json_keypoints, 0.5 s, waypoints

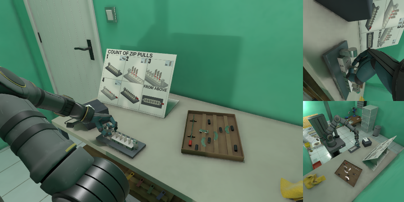R 345 276 33, 2 -62 -78, 100 4 0, 4, tips 16 27 91, 15 50 92, 5 37 56. Base. Camera -45 -219 507, 70 53 -48, 58 -81 -5
{"arm": {"points": [342.6, 350.1, 127.6, 333.1, 275.3, 33.4, 357.1, 276.2, 33.4], "thumb": [15.5, 26.7, 90.5], "index": [15.4, 49.8, 92.1], "middle": [5.3, 36.7, 55.7]}, "base": [0.0, 0.0, 0.000]}

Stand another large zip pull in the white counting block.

{"arm": {"points": [343.3, 349.6, 141.3, 331.9, 274.7, 47.1, 359.7, 275.7, 47.1], "thumb": [15.5, 23.6, 90.7], "index": [15.1, 52.9, 92.2], "middle": [5.2, 36.7, 55.8]}}
